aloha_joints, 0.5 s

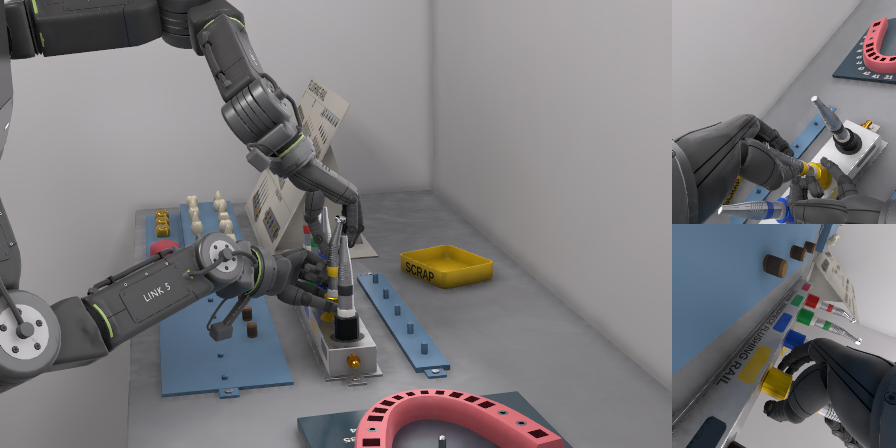R joints 12 26 -41 107 -1 -30 -44, 542 -69 57, 90 -16 -41, 18 98 0, 40, tips 13 13 104, 20 67 106, 5 65 105, -8 34 51, -18 34 46. L joints 98 6 -116 91 57 -59 90, 541 -70 133, -1 1 -100, -98 19 1, 8, tips 14 -27 104, 18 -49 105, 2 -47 106, -10 -43 102, -23 -44 92. Torso joints 809. Base. Camera 329 -1433 514, 15 96 -25, 99 -16 -3
[1.707, 0.103, -2.031, 1.583, 0.995, -1.024, 1.579, 0.10, 0.014, -0.027, 0.104, 0.018, -0.049, 0.105, 0.002, -0.047, 0.106, -0.010, -0.043, 0.102, -0.023, -0.044, 0.092, 0.204, 0.459, -0.714, 1.859, -0.025, -0.517, -0.775, 0.50, 0.013, 0.013, 0.104, 0.020, 0.067, 0.106, 0.005, 0.065, 0.105, -0.008, 0.034, 0.051, -0.018, 0.034, 0.046, 0.809, 0.000, 0.000, 0.000]

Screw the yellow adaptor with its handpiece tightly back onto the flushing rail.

[1.592, 0.267, -1.901, 1.422, 1.714, -0.612, -0.128, 0.00, 0.013, -0.045, 0.097, 0.017, -0.038, 0.100, 0.003, -0.040, 0.102, -0.011, -0.043, 0.102, -0.023, -0.045, 0.092, 0.503, 0.726, -1.051, 1.796, 0.372, -0.241, -0.865, 0.50, 0.013, 0.013, 0.104, 0.020, 0.066, 0.106, 0.005, 0.066, 0.105, -0.008, 0.034, 0.055, -0.018, 0.032, 0.049, 0.808, 0.000, 0.000, 0.000]
